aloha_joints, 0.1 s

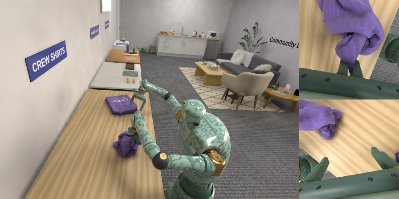R joints 143 89 -98 102 148 -115 16, 474 -454 1019, 33 30 -90, 65 -76 -1, 110. L joints 113 1 -76 77 138 -123 23, 524 -65 965, -1 -11 -99, -99 12 -1, 7. Torso joints 174. Base. Camera 680 826 1781, -22 -86 -46, -98 19 9
[1.977, 0.026, -1.318, 1.344, 2.409, -2.155, 0.407, 0.07, 2.497, 1.551, -1.702, 1.779, 2.575, -2.015, 0.277, 1.00, 0.174, 0.000, 0.000, 0.000]

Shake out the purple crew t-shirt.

[2.042, 0.040, -1.304, 1.329, 2.482, -2.169, 0.426, 0.05, 2.488, 1.556, -1.702, 1.777, 2.578, -1.981, 0.213, 1.00, 0.174, 0.000, 0.000, 0.000]
